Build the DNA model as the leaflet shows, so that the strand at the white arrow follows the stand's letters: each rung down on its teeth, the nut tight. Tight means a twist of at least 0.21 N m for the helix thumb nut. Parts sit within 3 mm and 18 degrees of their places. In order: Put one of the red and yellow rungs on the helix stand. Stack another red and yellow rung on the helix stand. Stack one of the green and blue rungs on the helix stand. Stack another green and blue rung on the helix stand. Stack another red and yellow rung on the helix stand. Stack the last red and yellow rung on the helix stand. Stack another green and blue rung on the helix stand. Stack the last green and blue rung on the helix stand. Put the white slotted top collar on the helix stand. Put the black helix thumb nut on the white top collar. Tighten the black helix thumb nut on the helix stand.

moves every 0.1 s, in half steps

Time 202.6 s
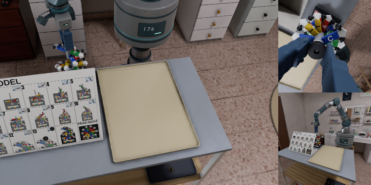C554 R443681435500600500458500591029e491567500

R507498503499546502500
R513498506500586500500
R516498503500604500500
R516498500500608500500
R516498498500608500500
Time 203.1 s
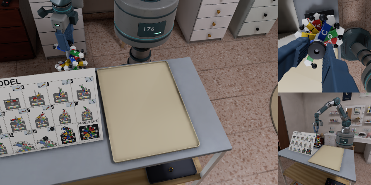C554 R446682435500600500530500595029e493566500

R513498496500608500500
R512498493500608500500
R511498491500608500500
R509498489499608502500
R505498489497608501500
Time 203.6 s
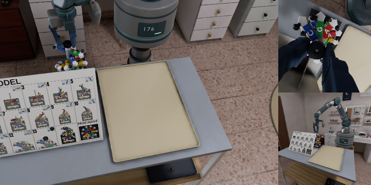C554 R448682432500600501597500525029e493566499

R503498488498608499500
R501498488498608500500
R498498488498608500500
R494498489498610501500
R492498491499610503500
